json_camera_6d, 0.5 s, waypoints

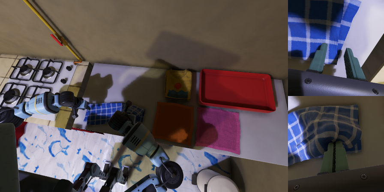R -87 126 806, 15 7 99, 98 11 -16, 2. L -410 90 938, 10 35 93, -99 -1 11, 34. Base. Camera 898, -11 -35 -93
{"right": {"position": [-0.087, 0.126, 0.806], "rotation": [0.121, -0.991, 0.052, 0.981, 0.112, -0.156], "gripper": 0.002}, "left": {"position": [-0.410, 0.090, 0.938], "rotation": [-0.045, 0.936, -0.349, -0.994, -0.006, 0.113], "gripper": 0.034}, "base": [0.000, 0.000, 0.000]}

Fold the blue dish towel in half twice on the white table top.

{"right": {"position": [-0.090, 0.109, 0.800], "rotation": [0.112, -0.994, -0.007, 0.982, 0.112, -0.154], "gripper": 0.003}, "left": {"position": [-0.410, 0.090, 0.938], "rotation": [-0.045, 0.936, -0.350, -0.993, -0.006, 0.114], "gripper": 0.034}, "base": [0.000, 0.000, 0.000]}
